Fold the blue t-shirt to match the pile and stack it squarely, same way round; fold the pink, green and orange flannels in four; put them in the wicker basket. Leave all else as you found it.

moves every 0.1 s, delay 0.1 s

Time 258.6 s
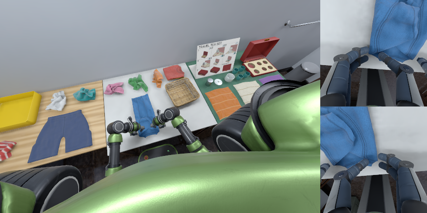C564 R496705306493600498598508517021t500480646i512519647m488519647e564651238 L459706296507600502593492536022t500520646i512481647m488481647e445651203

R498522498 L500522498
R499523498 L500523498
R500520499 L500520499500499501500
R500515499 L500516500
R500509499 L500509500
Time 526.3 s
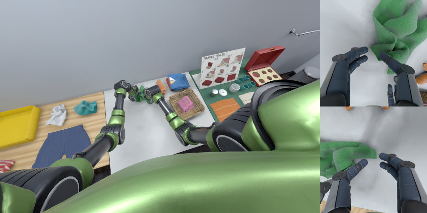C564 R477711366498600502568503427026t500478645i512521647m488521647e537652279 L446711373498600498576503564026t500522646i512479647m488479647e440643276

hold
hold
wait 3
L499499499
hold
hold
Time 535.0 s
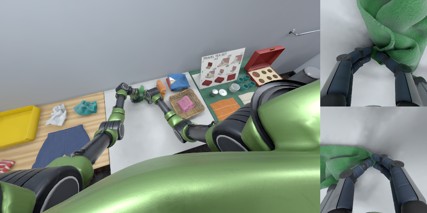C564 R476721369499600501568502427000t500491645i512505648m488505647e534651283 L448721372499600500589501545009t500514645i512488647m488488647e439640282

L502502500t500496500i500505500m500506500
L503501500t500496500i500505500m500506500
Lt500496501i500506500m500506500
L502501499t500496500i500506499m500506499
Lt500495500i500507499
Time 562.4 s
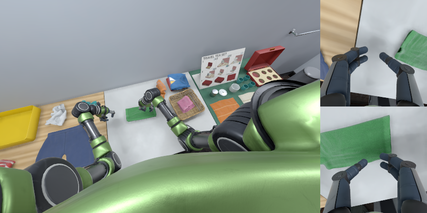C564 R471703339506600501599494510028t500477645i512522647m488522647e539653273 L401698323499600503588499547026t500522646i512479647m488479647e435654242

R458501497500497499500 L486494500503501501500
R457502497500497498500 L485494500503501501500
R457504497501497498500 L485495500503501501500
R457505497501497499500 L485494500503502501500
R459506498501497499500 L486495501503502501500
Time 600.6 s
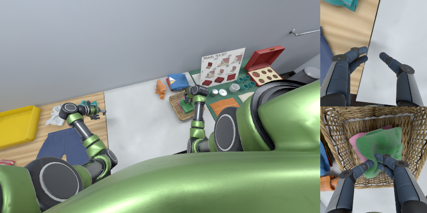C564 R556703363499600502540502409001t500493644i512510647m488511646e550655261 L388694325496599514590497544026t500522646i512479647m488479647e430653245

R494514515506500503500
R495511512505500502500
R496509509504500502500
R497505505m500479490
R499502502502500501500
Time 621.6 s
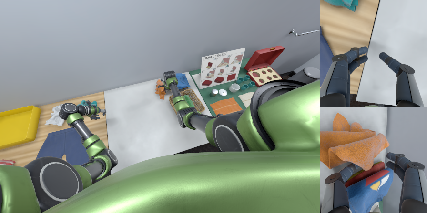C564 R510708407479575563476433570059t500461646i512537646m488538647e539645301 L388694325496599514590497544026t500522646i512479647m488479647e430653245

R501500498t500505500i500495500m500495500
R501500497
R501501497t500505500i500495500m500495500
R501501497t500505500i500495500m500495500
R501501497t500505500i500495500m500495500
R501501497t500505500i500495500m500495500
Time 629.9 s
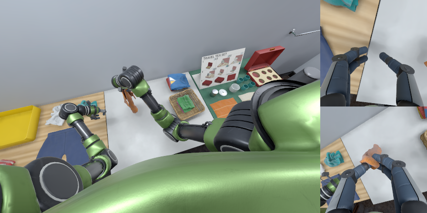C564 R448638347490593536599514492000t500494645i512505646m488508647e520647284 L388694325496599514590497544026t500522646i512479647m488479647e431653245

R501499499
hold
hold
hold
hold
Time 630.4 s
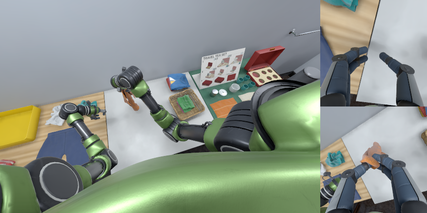C564 R447638347490593536599514492000t500494645i512505646m488508647e520647284 L388694325496599514590497544026t500522646i512479647m488479647e431653245

hold
hold
hold
hold
hold
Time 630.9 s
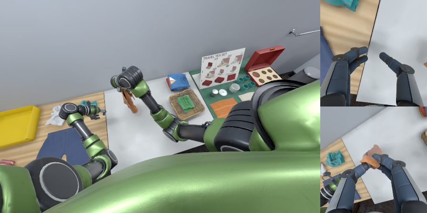C564 R447638347490593536599514492000t500494645i512505646m488508647e520647284 L388694325496599514590497544026t500522646i512479647m488479647e431653245

hold
hold
hold
hold
hold
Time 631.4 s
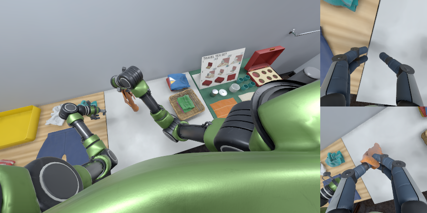C564 R447638347490593536599514492000t500494645i512505646m488508647e520647284 L388694325496599514590497544026t500522646i512479647m488479647e431653245

hold
hold
hold
hold
hold
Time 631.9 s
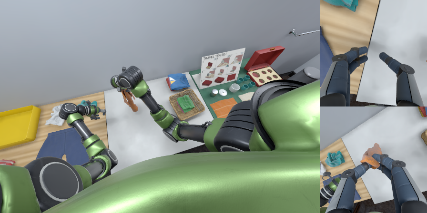C564 R447638347490593536599514492000t500494645i512505646m488508647e520647284 L388694325496599514590497544026t500522646i512479647m488479647e431653245

hold
hold
hold
hold
hold
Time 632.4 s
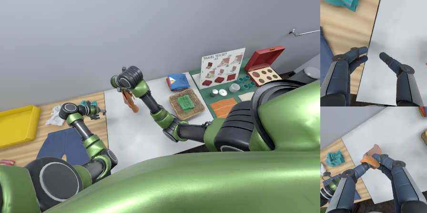C564 R447638347490593536599514492000t500494645i512505646m488508647e520647284 L388694325496599514590497544026t500522646i512479647m488479647e431653245

hold
hold
hold
hold
hold
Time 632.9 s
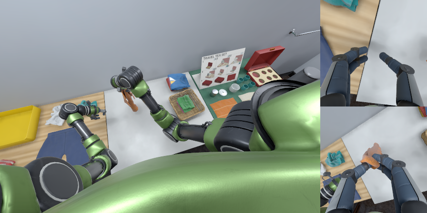C564 R447638347490593536599514492000t500494645i512505646m488508647e520647284 L388694325496599514590497544026t500522646i512479647m488479647e431653245

hold
hold
hold
hold
hold
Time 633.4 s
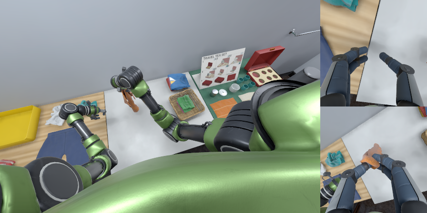C564 R447638347490593536599514492000t500494645i512505646m488508647e520647284 L388694325496599514590497544026t500522646i512479647m488479647e431653245

hold
hold
hold
hold
hold
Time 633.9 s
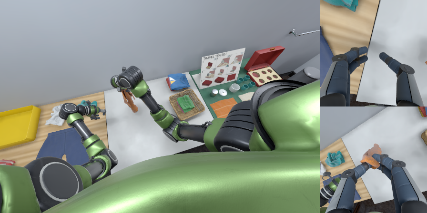C564 R447638347490593536599514492000t500494645i512505646m488508647e520647284 L388694325496599514590497544026t500522646i512479647m488479647e431653245

hold
hold
hold
hold
hold
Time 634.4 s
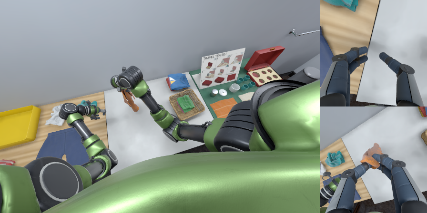C564 R447638347490593536599514492000t500494645i512505646m488508647e520647284 L388694325496599514590497544026t500522646i512479647m488479647e431653245

hold
hold
hold
hold
hold
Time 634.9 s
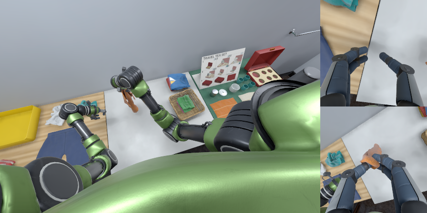C564 R447638347490593536599514492000t500494645i512505646m488508647e520647284 L388694325496599514590497544026t500522646i512479647m488479647e431653245

hold
hold
hold
hold
hold
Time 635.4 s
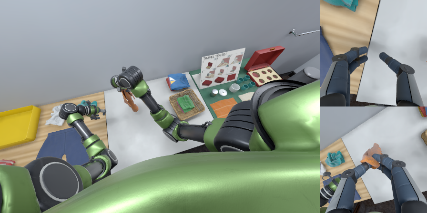C564 R447638347490593536599514492000t500494645i512505646m488508647e520647284 L388694325496599514590497544026t500522646i512479647m488479647e431653245

hold
hold
hold
hold
hold
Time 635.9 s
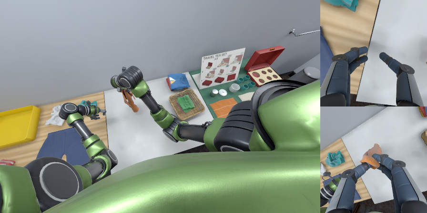C564 R447638347490593536599514492000t500494645i512505646m488508647e520647284 L388694325496599514590497544026t500522646i512479647m488479647e431653245

hold
hold
hold
hold
hold
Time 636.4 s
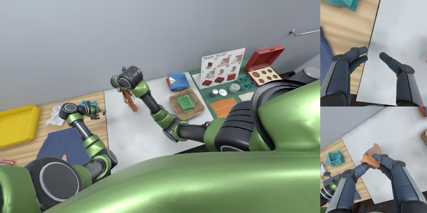C564 R447638347490593536599514492000t500494645i512505646m488508647e520647284 L388694325496599514590497544026t500522646i512479647m488479647e431653245

hold
hold
hold
hold
hold
hold
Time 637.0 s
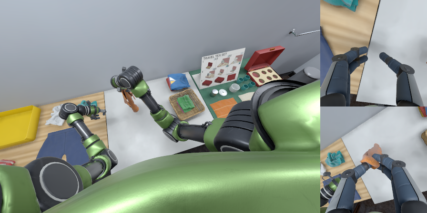C564 R447638347490593536599514492000t500494645i512505646m488508647e520647284 L388694325496599514590497544026t500522646i512479647m488479647e431653245

hold
hold
hold
hold
L507496496502501501500t500504500i500496500m500496500
L514494493505503502500
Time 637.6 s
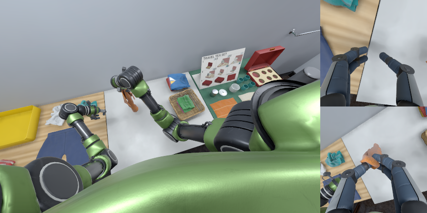C564 R447638347490593536599514492000t500494645i512505646m488508647e520647284 L388694325496599514590497543027t500523646i512478647m488479647e431653245

L524490488508504503500i500497500
L531488485511506504500
L537486484513507505500
L540485485515508505500
L541486488515508505500
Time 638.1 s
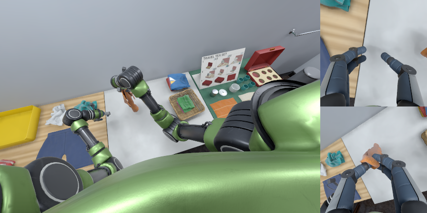C564 R447638347490593536599514492000t500494645i512505646m488508647e520647284 L400689320492595530594497535034t500526646i512475647m488476647e442655232

L541487491516508505500
L540488496516508506500
L540489500516508506500
L539490504516508505500
L539492507516508503500
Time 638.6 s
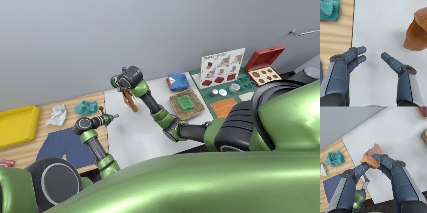C564 R447638347490593536599514492000t500494645i512505646m488508647e520647284 L416684319490585551597498523034t500526646i512475647m488476647e453654216

L538493510516508503500
L538493512516509503500
L538494514516509503500
L538494515516509503500
L537496517515508503500
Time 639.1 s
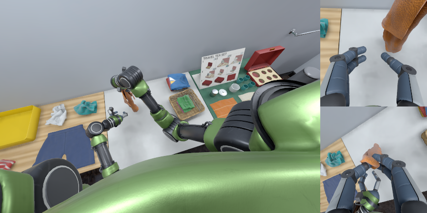C564 R447638347490593536599514492000t500494645i512505646m488508647e520647284 L432681325494571570599498511034t500526646i512475647m488476647e455651206

L534496518515507502500
L529497517512506502500
L522498514510505501500
L514499509
hold
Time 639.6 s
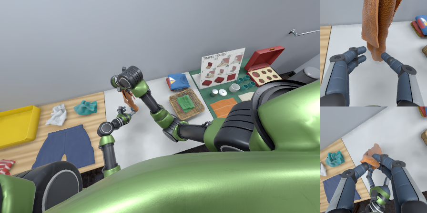C564 R447638347490593536599514492000t500494645i512505646m488508647e520647284 L444680332498558581600500502034t500526646i512475647m488476647e452651203

L503500500501501500500
L501499499
hold
hold
L500499502
L500499504
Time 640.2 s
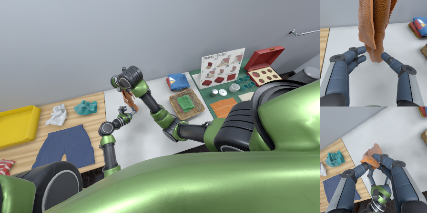C564 R447638347490593536599514492000t500494645i512505646m488508647e520647284 L444680332499557582600500501034t500526646i512475647m488476647e452651203

L499499508
L498499510
L497498512
L497499512
L496499512
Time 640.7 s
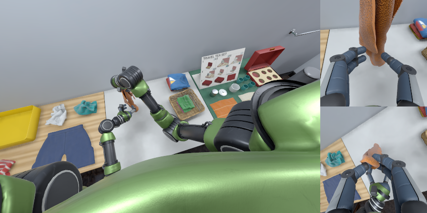C564 R447638347490593536599514492000t500494645i512505646m488508647e520647284 L443680337499557582600500501034t500526646i512475647m488476647e450652208

L494499511
L492498510
L491498508
L492499506
L494499504
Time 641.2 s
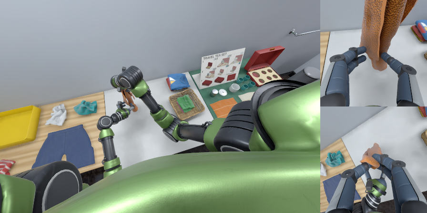C564 R447638347490593536599514492000t500494645i512505646m488508647e520647284 L440679341499557582600500501034t500526646i512475647m488476647e449653213

L496499502
hold
hold
hold
hold
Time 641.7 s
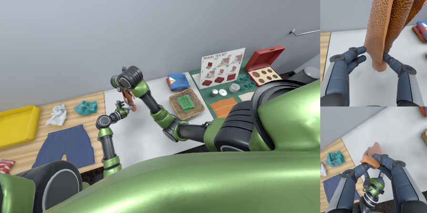C564 R447638347490593536599514492000t500494645i512505646m488508647e520647284 L438679342499557582600500501034t500526646i512475647m488476647e449654214

hold
hold
hold
hold
hold
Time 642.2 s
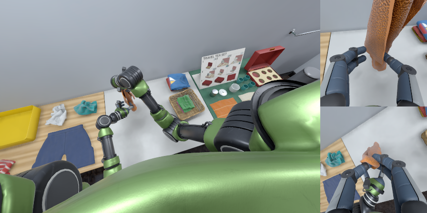C564 R447638347490593536599514492000t500494645i512505646m488508647e520647284 L438679342499557582600500501034t500526646i512475647m488476647e449654214

hold
L502499499t500495500i500505500m500504500
L503499500t500494500m500505500
Lt500494500i500505500m500505500
L503499500t500494500i500505500m500505500
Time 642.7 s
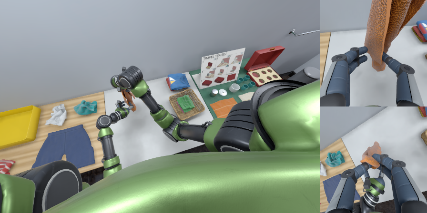C564 R447638347490593536599514492000t500494645i512505646m488508647e520647284 L439679342499557582600500502024t500521646i512480647m488480647e449654214

L503500500t500494500i500505500m500505500
L504500500t500494500i500505500m500505500
Lt500494500i500506500m500505500
L504499499t500494500i500506500m500505500
L504499500t500494500i500506500m500505500
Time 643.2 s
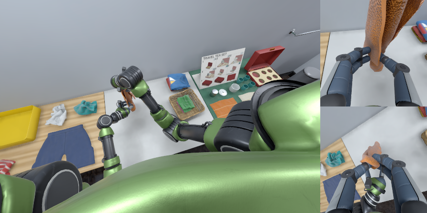C564 R447638347490593536599514492000t500494645i512505646m488508647e520647284 L440679342499557582600500502007t500512646i512487647m488487647e449654214

Lt500494500i500506500m500505500
L503499500t500493500i500506500m500505500
L503499500t500493499i500507499m500505500
Li500508499m500506500
Lt500497498i500506498m500507499
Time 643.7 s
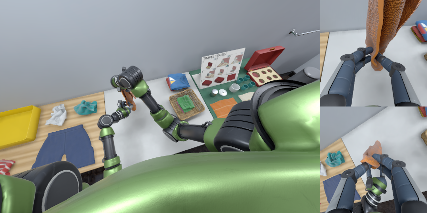C564 R447638347490593536599514492000t500494645i512505646m488508647e520647284 L441679342499557582600500501000t500507647i512491648m488491648e449654214

Li500504498m500508499
Lt500489495i500509496m500507496
Lt500479489i500516492m500514492
Lt500470482i500524488m500521488
Lt500469480i500526486m500523487
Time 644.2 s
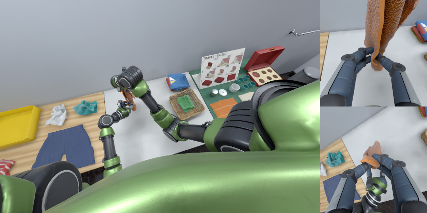C564 R447638347490593536599514492000t500494645i512505646m488508647e520647284 L441679342499557582600500501000t500506646i512492648m488494647e449654214

hold
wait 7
R507499500501499499500 L500497499499499501500
R513500501502497499500 L499494498497499501500
R521501503503494498500 L497489497496498501500
R526502504504492498500 L496486497494498500500
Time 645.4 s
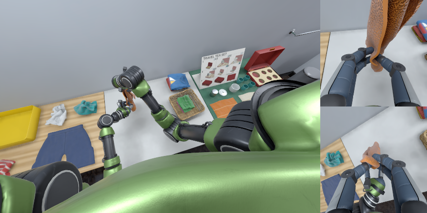C564 R451639348490592537599513495000t500494645i512505646m488508647e522647284 L440678342498559580600500503000t500506646i512492648m488495647e449654214

R531504505504491497500 L495483496493497500500
R533506505505490497500 L495480497492497501500
R534509505505490497500 L495478496492497501500
R533510504505490496500 L495477497491497501500
R532511503506489496500 L496477496490496501500
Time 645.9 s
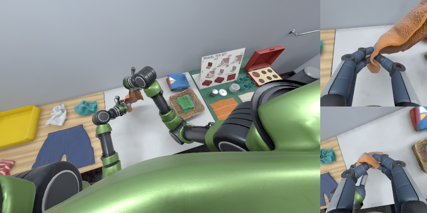C564 R463641350488590542599509510000t500494645i512505646m488508647e531651281 L438670340494568573600502507000t500506646i512492648m488495647e447654218

R531512503507488495500 L496476497490496501500
R530515502507487495500 L497475496489495501500
R529518501507487494500 L497473497488495501500
R527520500507487494500 L498473497488495502500
R525520500507488494500 L498474497489496502500
